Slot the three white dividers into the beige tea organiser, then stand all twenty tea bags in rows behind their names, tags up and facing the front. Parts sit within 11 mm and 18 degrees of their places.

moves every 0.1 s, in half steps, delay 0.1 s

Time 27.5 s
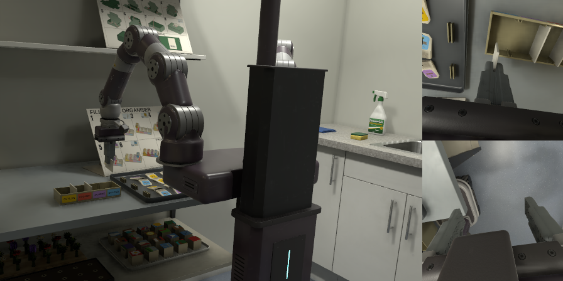C510 R569592673500600499581501559094e566476636 L415583605497600506419501442002e450476568

L490546451510496510500
L496530476
hold
hold
hold
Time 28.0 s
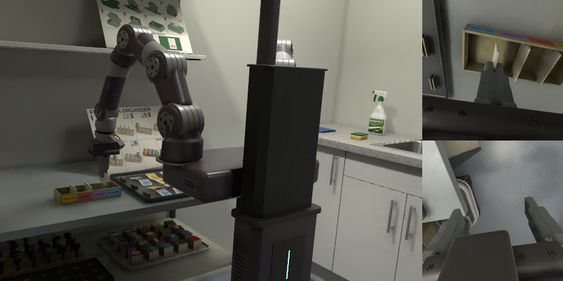C510 R569592673500600499581501559094e566476636 L413591596491599512420500440002e446476564

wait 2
L499504498
L500508497499502498500
L500510497
L502510499
L502510496499500498500
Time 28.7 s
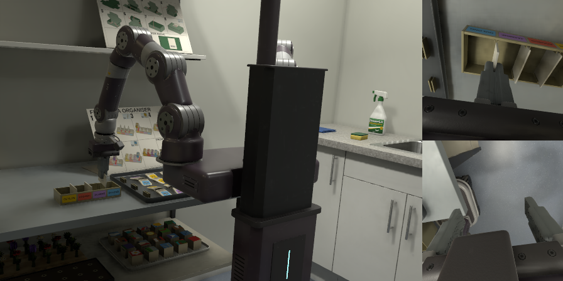C510 R569592673500600499581501559094e566476636 L413593596492599511419500441002e445477565

L504508495496500498500
L500508497492500496500
L500508500490500492500
L500508500490500492500
L499508498494500495500
